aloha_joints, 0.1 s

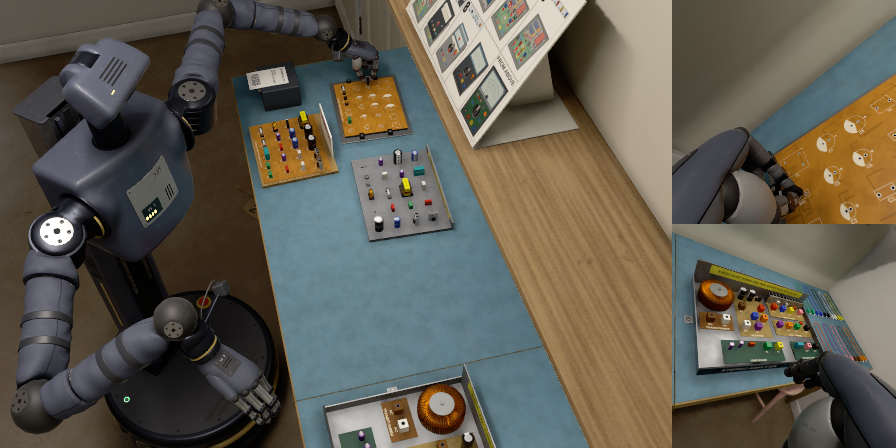R joints 68 57 -46 113 -119 92 -136, 544 -277 224, 0 0 -100, 100 0 0, 96, tips 15 -12 123, 21 106 124, 4 106 125, -13 107 122, -28 104 102. L joints 79 120 -107 79 107 -24 -7, 212 800 44, 5 5 -100, -75 -66 -7, 0, tips 15 -38 124, 16 -54 125, 6 -45 63, -10 -42 56, -22 -41 51. Torso joints 635. Base. Camera 1069 -729 1486, -35 53 -77, 87 50 -6
[1.375, 2.087, -1.865, 1.370, 1.862, -0.427, -0.125, 0.00, 0.015, -0.038, 0.124, 0.016, -0.054, 0.125, 0.006, -0.045, 0.063, -0.010, -0.042, 0.056, -0.022, -0.041, 0.051, 1.192, 1.000, -0.810, 1.980, -2.081, 1.605, -2.374, 1.00, 0.015, -0.012, 0.123, 0.021, 0.106, 0.124, 0.004, 0.106, 0.125, -0.013, 0.107, 0.122, -0.028, 0.104, 0.102, 0.635, 0.000, 0.000, 0.000]

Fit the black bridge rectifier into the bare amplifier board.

[1.319, 2.079, -1.858, 1.388, 1.825, -0.382, -0.018, 0.00, 0.020, -0.060, 0.116, 0.020, -0.033, 0.115, 0.006, -0.045, 0.063, -0.011, -0.043, 0.055, -0.022, -0.041, 0.051, 1.191, 1.000, -0.810, 1.979, -2.081, 1.604, -2.375, 1.00, 0.015, -0.012, 0.123, 0.021, 0.106, 0.124, 0.004, 0.106, 0.125, -0.013, 0.107, 0.122, -0.028, 0.104, 0.102, 0.635, 0.000, 0.000, 0.000]
